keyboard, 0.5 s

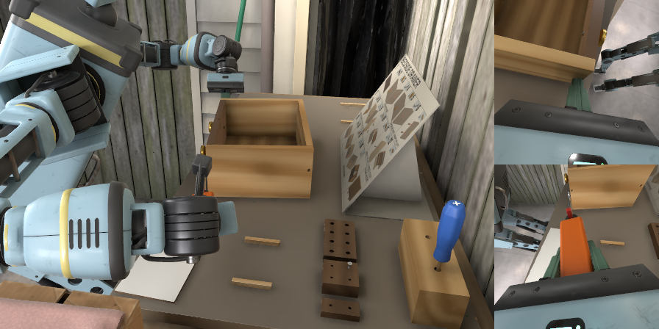R -75 423 602, -2 55 83, 99 -11 10, 42. L -68 450 1200, -2 80 -60, -100 0 4, 0. Base. Camera 551, 0 46 89, 100 0 0

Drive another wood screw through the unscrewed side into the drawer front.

R> a19 f34 w22 i4 e7 j6 x10
